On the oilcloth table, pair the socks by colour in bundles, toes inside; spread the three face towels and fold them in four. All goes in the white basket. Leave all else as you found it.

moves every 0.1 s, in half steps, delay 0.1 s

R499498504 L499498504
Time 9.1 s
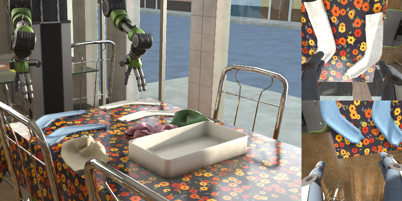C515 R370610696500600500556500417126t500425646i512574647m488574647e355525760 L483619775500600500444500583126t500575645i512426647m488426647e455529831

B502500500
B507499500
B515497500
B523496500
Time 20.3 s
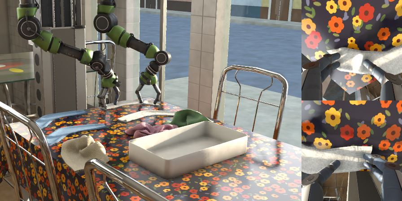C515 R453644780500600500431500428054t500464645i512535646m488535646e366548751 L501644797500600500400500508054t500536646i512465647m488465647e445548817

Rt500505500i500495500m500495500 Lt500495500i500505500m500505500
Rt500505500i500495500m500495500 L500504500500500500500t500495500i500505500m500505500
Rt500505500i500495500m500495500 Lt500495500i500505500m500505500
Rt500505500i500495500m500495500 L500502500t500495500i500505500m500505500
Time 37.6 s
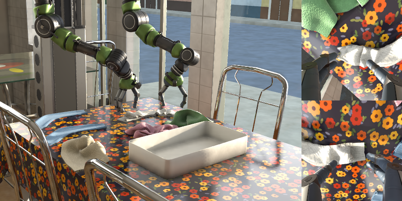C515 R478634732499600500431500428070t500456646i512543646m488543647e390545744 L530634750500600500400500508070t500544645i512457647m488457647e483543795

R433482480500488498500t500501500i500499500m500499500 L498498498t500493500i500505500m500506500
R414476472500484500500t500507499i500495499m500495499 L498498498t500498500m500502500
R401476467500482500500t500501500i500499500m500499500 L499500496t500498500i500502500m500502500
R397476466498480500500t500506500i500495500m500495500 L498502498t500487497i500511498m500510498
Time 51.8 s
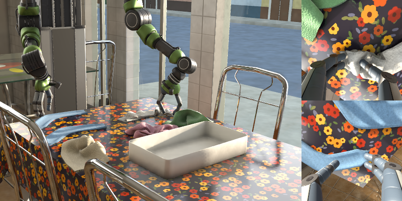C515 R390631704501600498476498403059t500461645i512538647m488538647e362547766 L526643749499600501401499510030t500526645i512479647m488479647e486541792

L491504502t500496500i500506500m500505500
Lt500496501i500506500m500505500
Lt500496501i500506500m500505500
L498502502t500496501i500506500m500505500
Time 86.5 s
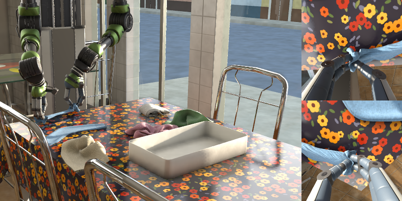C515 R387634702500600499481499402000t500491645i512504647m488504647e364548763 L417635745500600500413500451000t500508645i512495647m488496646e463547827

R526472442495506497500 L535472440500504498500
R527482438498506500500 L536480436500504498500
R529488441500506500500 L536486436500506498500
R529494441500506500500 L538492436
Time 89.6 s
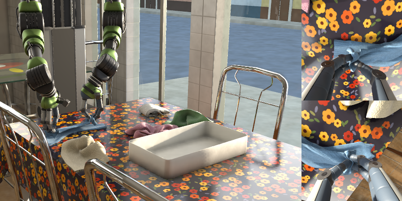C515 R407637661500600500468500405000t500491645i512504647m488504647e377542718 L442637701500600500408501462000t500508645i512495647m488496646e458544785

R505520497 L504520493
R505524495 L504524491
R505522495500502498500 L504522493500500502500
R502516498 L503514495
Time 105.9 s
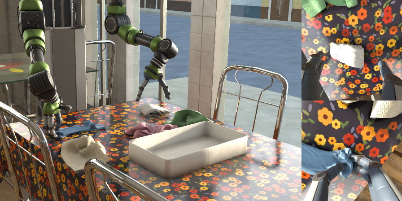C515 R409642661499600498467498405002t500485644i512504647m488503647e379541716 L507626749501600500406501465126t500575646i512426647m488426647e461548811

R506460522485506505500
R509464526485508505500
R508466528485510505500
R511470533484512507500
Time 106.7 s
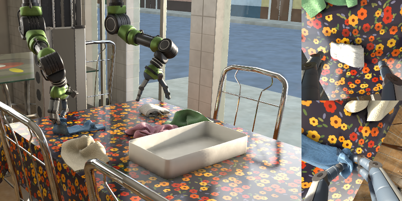C515 R412631670490597480459477412002t500485644i512504647m488504647e372548740 L507626749501600500406501465126t500575646i512426647m488426647e461548811

R514502540480514510500
R514504540480514510500m500477487
R514508540480514510500
R515514538481514510500
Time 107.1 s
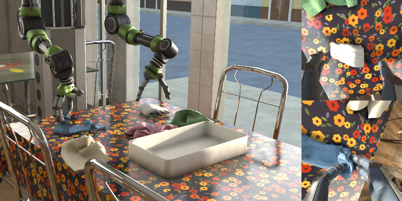C515 R414631677482593469454464419001t500486644i512504647m488504647e369548748 L507626749501600500406501465126t500575646i512426647m488426647e461548811

R515520536481514510500
R512524529484514509500
R509526524486512507500
R506522518491510506500
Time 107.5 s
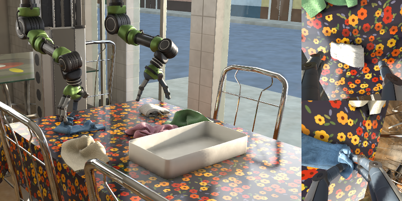C515 R417634683472587460450451429001t500486643i512504647m488504648e367549751 L507626749501600500406501465126t500575646i512426647m488426647e461548811

R505518513495506505500
R503510507497504504500
hold
hold
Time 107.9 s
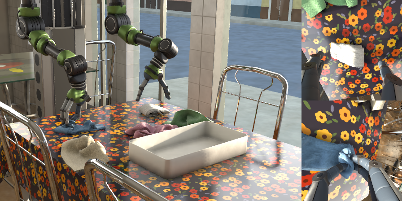C515 R418637685468585458449447432001t500486643i512504647m488504648e367549751 L507626749501600500406501465126t500575646i512426647m488426647e461548811

hold
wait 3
R498500500
hold
hold
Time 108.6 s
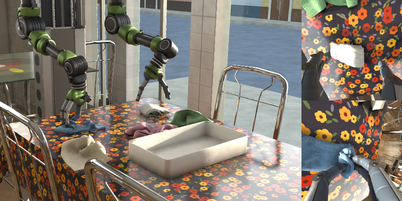C515 R418638685468585458449447433001t500486643i512504647m488504648e368549751 L507626749501600500406501465126t500575646i512426647m488426647e461548811

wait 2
R499496504500500498500t500521490i500481489m500479488
R501492504503500496500t500508496i500496496m500495495
R503488507508502493500t500487501i500520500m500519499
R505484507510502492500t500475502i500531500m500529499
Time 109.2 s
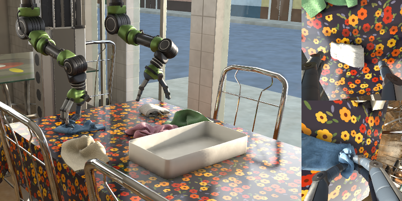C515 R418637685469586459448448432003t500486643i512506646m488506647e367549751 L507626749501600499406501465126t500575646i512426647m488426647e461548811

R503484507510502490500t500473503i500531500m500529500
R503482507510502490500t500483502m500522500
R503484507512504490500t500494501i500509500m500511500
R505482505512504492500i500502500m500504500
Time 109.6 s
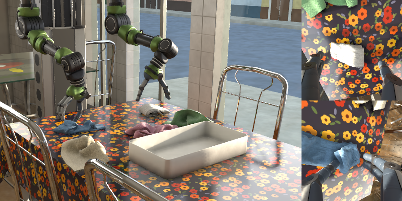C515 R419634686473590465444456430059t500460646i512537646m488536647e366549752 L507626749501600500406501465126t500575646i512426647m488426647e461548811

R505484505512504492500t500501500
R505484503510504492500
R505486505510504490500
R507486506510506490500
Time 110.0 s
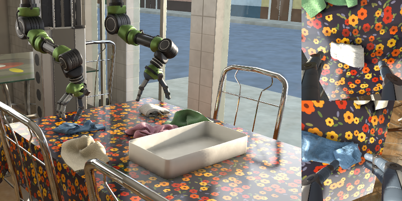C515 R420632687477593472440464428060t500461646i512538647m488538647e367549752 L507626749501600500406501465126t500575646i512426647m488426647e461548811

R507486506510506492500
R507486504510508492500
R507486504510508492500
R507488504508508491500
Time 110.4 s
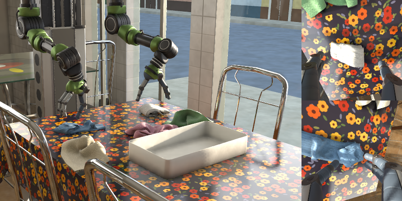C515 R421629688481596479436472429060t500461646i512538647m488538647e367549751 L507626749501600499406501465126t500575646i512426647m488426647e461548811

R509488504508508491500
R509490504508510493500
R509490504508510493500
R509492504508510493500
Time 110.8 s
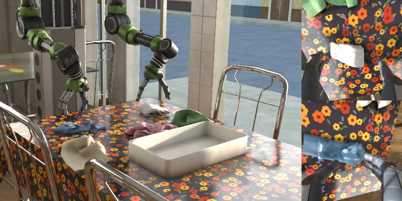C515 R423628688485598484431478431060t500461646i512538647m488538647e367549751 L507626749501600499406501465126t500575646i512426647m488426647e461548811

R508494502
R506494501503504496500
hold
R500498502500502498500
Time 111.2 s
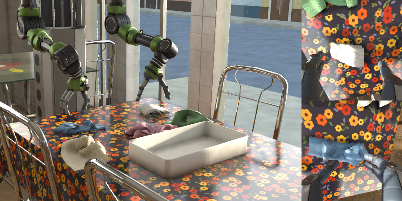C515 R425626689487598488428482433060t500461646i512538647m488538647e368549750 L507626749501600500406501465126t500575646i512426647m488426647e461548811

hold
hold
hold
R511498506502504498500t500502499i500498500m500498500
R524500513505510497500t500506499i500495500m500495500
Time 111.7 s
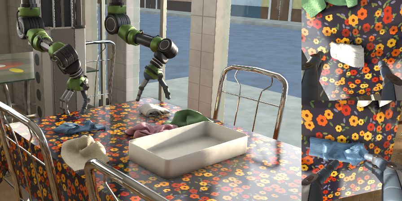C515 R425627689487598488427483434060t500461646i512538647m488538647e368549750 L507626749501600499406501465126t500575646i512426647m488426647e461548811

R541502521506518493500t500501500i500499500m500499500
R552504527508522489500
R560506533509526488500
R562508534509526488500
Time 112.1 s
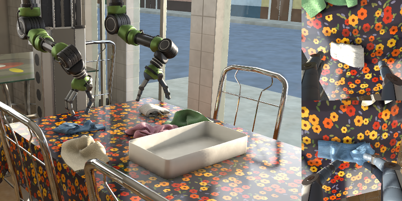C515 R432627692490599493420488441056t500463646i512536647m488536647e369548749 L507626749501600500406501465126t500575646i512426647m488426647e461548811

R560516533507526487500m500501500
R557524530506524489500
R553536530504522489500
R548544526504518491500
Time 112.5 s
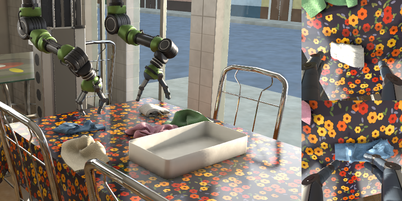C515 R442630697496600498412495453057t500462646i512537647m488537647e370548748 L507626749501600499406501465126t500575646i512426647m488426647e461548811

R533550519502514492500
R520552512501510496500
R509546506
R504534503
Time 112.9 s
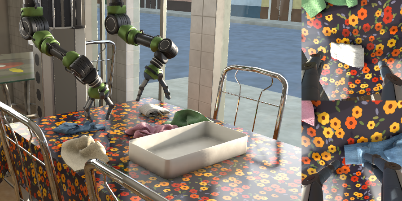C515 R449638701500600500408500461057t500462646i512537647m488537647e373548746 L507626749501600499406501465126t500575646i512426647m488426647e461548811

R500520502
hold
hold
hold
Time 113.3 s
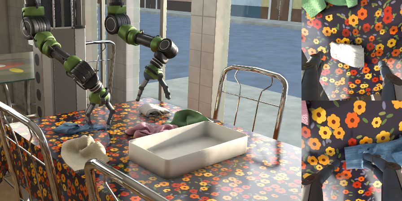C515 R450643701500600500407500462057t500462646i512537647m488537647e375548745 L507626749501600499406501465126t500575646i512426647m488426647e461548811

hold
hold
R498502500i500501500
hold
hold
R498502502m500501500
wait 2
Rt500505500i500495500m500495500
R494502499
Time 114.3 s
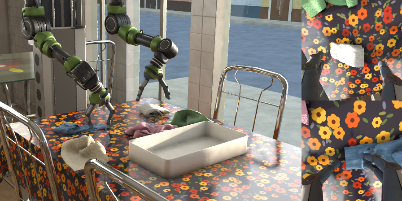C515 R450643701500600500407499462057t500463646i512537646m488537646e375548744 L507626749501600499406501465126t500575646i512426647m488426647e461548811

R492502498t500505499i500495500
R490500498t500505499i500495500m500495500
R492500498t500505500i500495500m500495500
R490500498t500504500i500495500
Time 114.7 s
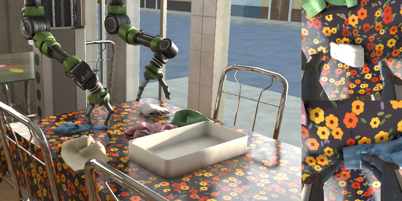C515 R449643701500600500407499462046t500469645i512531646m488532646e375548745 L507626749501600499406501465126t500575646i512426647m488426647e461548811

R490502498t500504500i500495500m500496500
R490502498t500505500i500496500m500496500
R492502498i500496500m500496500
R490500498t500504500i500496500m500496500
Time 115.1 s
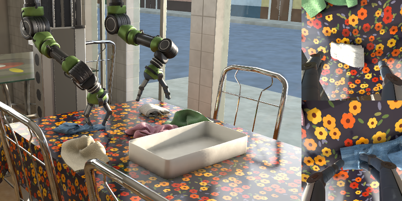C515 R447643700500600500407500462036t500474645i512526646m488527646e374548745 L507626749501600499406501465126t500575646i512426647m488426647e461548811

R490500498t500504500i500496500m500496501
R490502498t500504500i500496500
R490502498t500504501i500496501m500497501
R490502498t500504500i500496500m500496500
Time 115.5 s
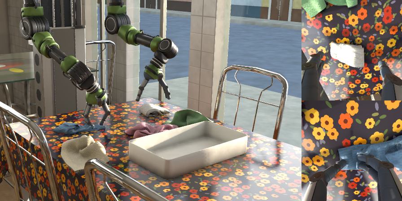C515 R446643700500600500407500462026t500479645i512522646m488523646e373548745 L507626749501600499406501465126t500575646i512426647m488426647e461548811

R490500498t500505500i500496500m500496500
R490502500t500506500i500496501m500496501
R490502500t500505500i500496501m500497501
R490502498t500505500i500496501m500497501
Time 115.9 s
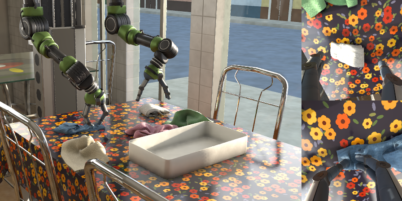C515 R445643699500600500407500462013t500486646i512516647m488517646e373548746 L507626749501600499406501465126t500575646i512426647m488426647e461548811

Rt500505500i500495500m500496501
Rt500505500i500495500m500496501
Rt500505500i500495500m500496500
R498502502t500505500i500495500m500495500
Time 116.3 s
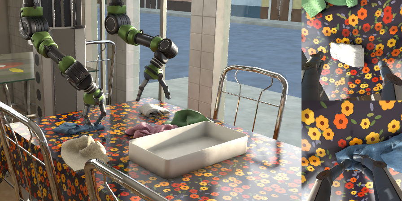C515 R444643699500600500407500462004t500490646i512511647m488512647e372548746 L507626749501600499406501465126t500575646i512426647m488426647e461548811

Rt500505500i500495500m500495500
Rt500506500i500495500
Rt500506499i500494499m500495500
Rt500503499i500493499m500495500
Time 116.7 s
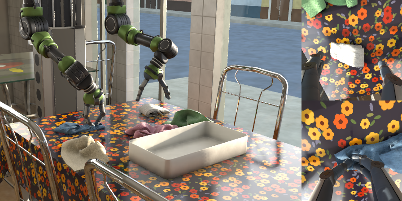C515 R444643699500600500407500462000t500494647i512508648m488509647e372548746 L507626749501600499406501465126t500575646i512426647m488426647e461548811

R498502502t500504498i500497498m500498499
Rt500515493i500489495m500491496
Rt500525486i500482491m500484492
Rt500530481i500476488m500479489
hold
Ri500477488
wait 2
R498496502
R496488501
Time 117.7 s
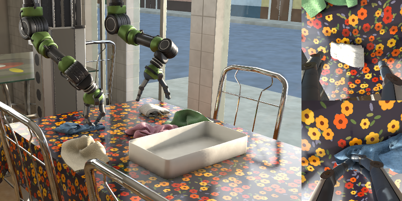C515 R444643699500600500407500462000t500496646i512507647m488508646e372548746 L507626749501600499406501465126t500575646i512426647m488426647e461548811

R492478498
R490470498
R486466497
R482466496500498500500
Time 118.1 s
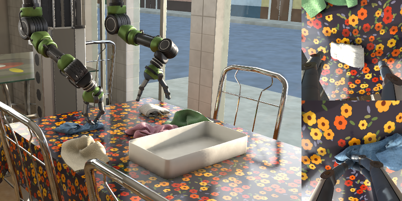C515 R443640698500600500407500462000t500496646i512507647m488508646e371548747 L507626749501600500406501465126t500575646i512426647m488426647e461548811

R479468494500496500500
R477470491500494500500
R477474491500492500500
R479478492500492500500
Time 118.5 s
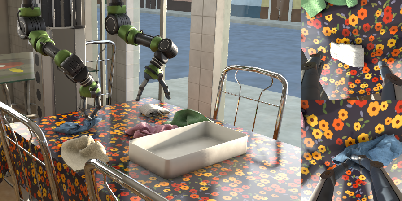C515 R440634697500600500408500460000t500496646i512507647m488508646e368549750 L507626749501600499406501465126t500575646i512426647m488426647e461548811

R481482492500494500500
R485488495500494500500
hold
hold
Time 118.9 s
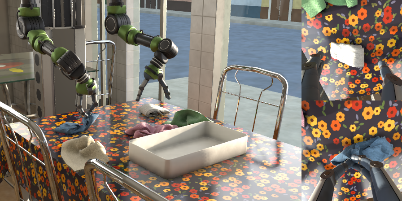C515 R437631696500600500410500457000t500496646i512507647m488508646e367549751 L507626749501600500406501465126t500575646i512426647m488426647e461548811

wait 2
R494494499
R487488495500498500500
R477482491500496498500
R472480488502492498500
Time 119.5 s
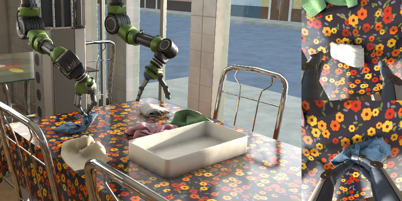C515 R436630695500600500410500455000t500496646i512507647m488508646e367549751 L507626749501600500406501465126t500575646i512426647m488426647e461548811

R468480485502492498500
R466480485502490498500
R465484482500490498500
R463488482501488496500
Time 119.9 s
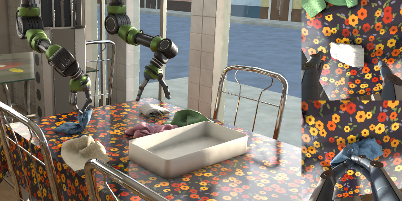C515 R431627693501600501413502451000t500496646i512507647m488508646e367549752 L507626749501600499406501465126t500575646i512426647m488426647e461548811

R463496480503488496500
R461500480503488496500
R462502478503486496500
R461504480503486496500
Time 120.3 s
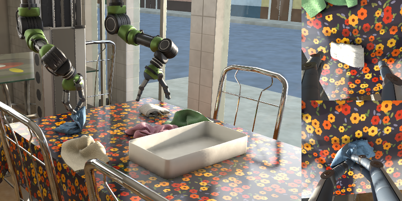C515 R424626689504600503417505445000t500496646i512507647m488508646e367549751 L507626749501600499406501465126t500575646i512426647m488426647e461548811

R464506478503486496500
R465508480503486496500
R466510478503486496500
R465514480503486496500
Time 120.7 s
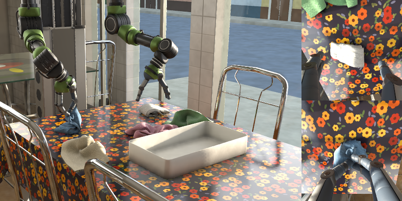C515 R417627685506600505422508437000t500496646i512507647m488508646e368548747 L507626749501600499406501465126t500575646i512426647m488426647e461548811

R468518479503486496500
R472522480505488497500
R475524481505490497500
R479522481503492496500
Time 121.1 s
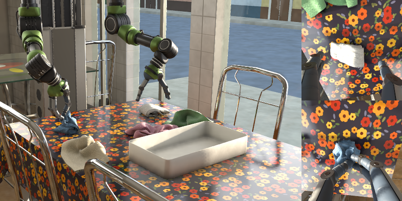C515 R413630682508599508427511432000t500496646i512506647m488508646e369548743 L507626749501600499406501465126t500575646i512426647m488426647e461548811

R484518487503492496500
R488512491
R493506496
R496502499500498500500
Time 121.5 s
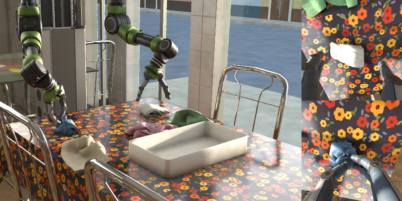C515 R410634679510599510431514429000t500496646i512506647m488508646e371547737 L507626749501600500406501465126t500575646i512426647m488426647e461548811

R498500502
hold
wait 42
R496502499
R495504497
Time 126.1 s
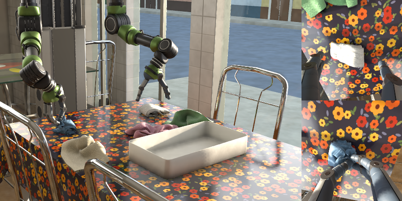C515 R409634679510599510431514429000t500496646i512506647m488508646e371547737 L507626749501600500406501465126t500575646i512426647m488426647e461548811

R491508492500500498500
R488510491
R486512489
R488514489
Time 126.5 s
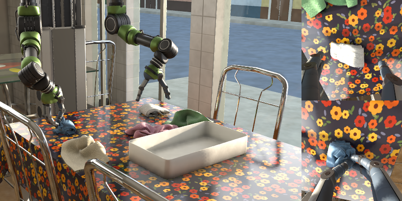C515 R408635677510599511432515429000t500496646i512506647m488508646e371547735 L507626749501600500406501465126t500575646i512426647m488426647e461548811

R490516490
R489518494
R491516494500500500500
R493514496
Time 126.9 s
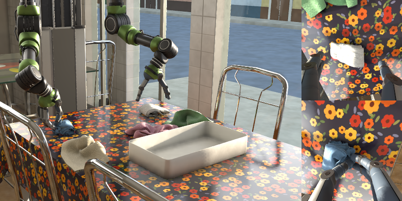C515 R406638676510599511432515429000t500496646i512506647m488508646e371546732 L507626749501600500406501465126t500575646i512426647m488426647e461548811

R496512499
R496510499
R498506500
hold
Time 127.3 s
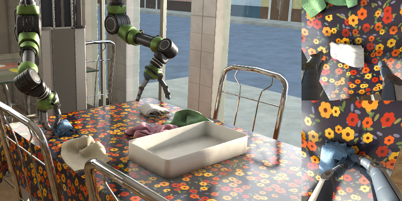C515 R405641675510599511432515429000t500496646i512506647m488508646e371546730 L507626749501600500406501465126t500575646i512426647m488426647e461548811

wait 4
R498500500t500521488i500484493m500486494
R495498497t500487504i500516505m500516505
R493496492t500452506i500544506m500549505
R491492492498500502500t500432500i500566499m500556502
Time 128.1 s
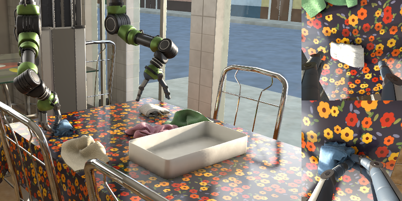C515 R405641674510599511432515429000t500496646i512508648m488509647e371546729 L507626749501600500406501465126t500575646i512426647m488426647e461548811

R491490492t500434492i500554495
R491486494497500504500m500529494
R493484494497500504500t500487496
R495482495495500505500t500501500
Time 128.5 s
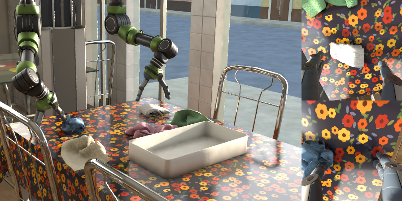C515 R403640673509599510431514428126t500423645i512571648m488565650e371546729 L507626749501600500406501465126t500575646i512426647m488426647e461548811

R496484497i500501499
R496482497495500503500t500503501m500501499
R498482500495500503500
R498482502495500505500
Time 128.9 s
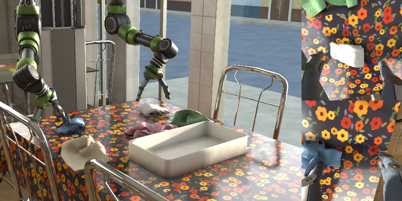C515 R403637672507599507431510428126t500424645i512574647m488574647e371546731 L507626749501600500406501465126t500575646i512426647m488426647e461548811

R500482502495500505500
R501482504
R503482505497502504500
R503482505495502503500
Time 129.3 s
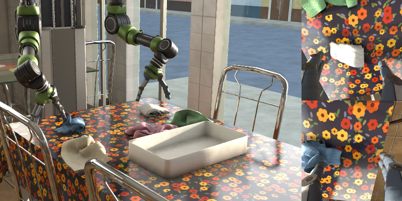C515 R403634672504600505431506428126t500425645i512574647m488574647e370547735 L507626749501600500406501465126t500575646i512426647m488426647e461548811

R503482505495502503500
R503482507495502503500
R505482507497502504500
R505482505497502504500
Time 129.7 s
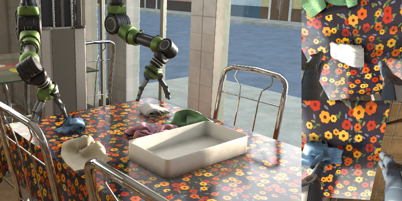C515 R403631672502600502430503429126t500425645i512574647m488574647e370548739 L507626749501600500406501465126t500575646i512426647m488426647e461548811

R507484506497502504500
R507486508498504502500
R508488510
R510490512500504500500
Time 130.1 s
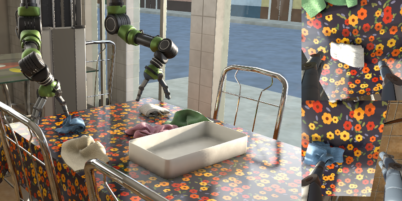C515 R405628673500600500429500430126t500425645i512574647m488574647e370548741 L507626749501600500406501465126t500575646i512426647m488426647e461548811

R512492513
R514492513500504500500
R514494513
R512496513500504500500
